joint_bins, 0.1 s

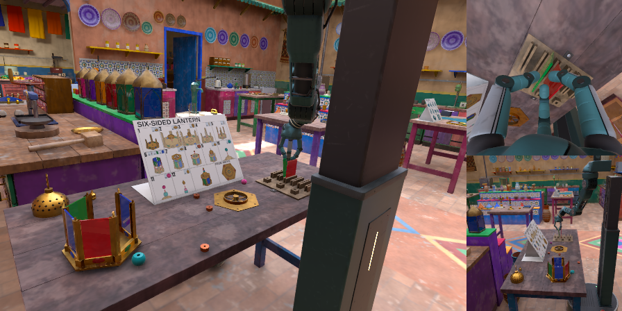R joints 62 30 60 37 -74 109, 366 -405 108, 0 0 -100, -100 -5 0, 18, tips 0 -17 152, 15 9 152, -15 9 153. Torso joints 799. Base. Camera -350 598 466, 70 -65 -29, -66 -75 6

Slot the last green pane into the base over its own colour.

128 128 128 128 128 128 31 128 128 128 128 128 128 128 128 128 128 128 128 128
